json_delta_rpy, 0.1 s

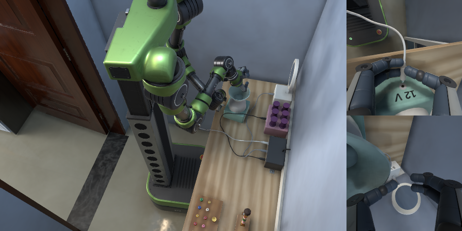R 392 261 1042, 53 54 -65, -20 83 53, 24, tips 0 -21 130, 12 20 130, -12 20 130. L 251 218 848, 3 26 -96, 30 92 26, 2, tips 0 8 123, 12 -9 130, -12 -12 131. Base. Camera 282 -830 2318, -17 53 -83, 98 16 -10

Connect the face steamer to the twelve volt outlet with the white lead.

{"right": {"position": {"x": 0.1, "y": 0.0, "z": -3.7}}, "left": {"position": {"x": 2.0, "y": -0.8, "z": -0.1}, "grip": 0.00}}
